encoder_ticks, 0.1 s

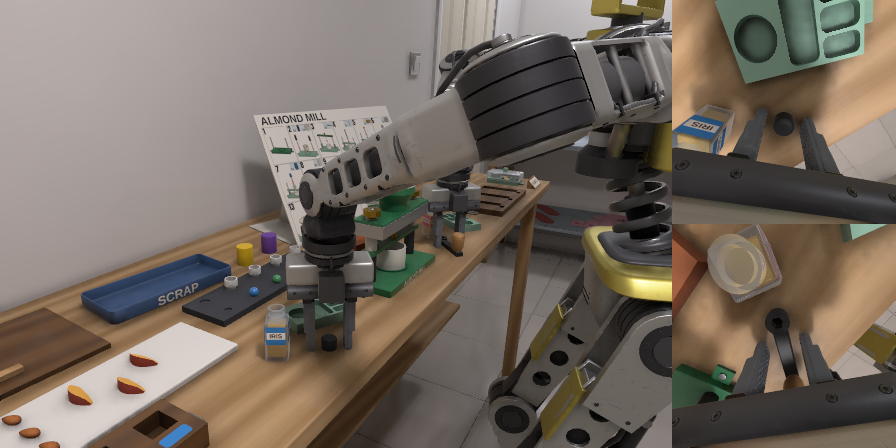R joints 92 37 -125 130 -112 64 158, 283 -133 834, 0 0 -100, -87 -49 0, 36. L joints 88 62 -114 103 -97 65 -26, 408 316 832, 0 0 -100, -93 -37 0, 39. Torso joints 426. Base. Camera 231 891 1193, 27 -91 -31, -96 -28 0
3091,2471,631,3526,772,2775,3849,36,3046,2757,750,3221,940,2789,1757,39,426,0,0,2048

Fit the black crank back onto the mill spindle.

3091,2472,631,3529,771,2776,3851,0,3047,2759,750,3221,940,2790,1755,0,426,0,0,2048
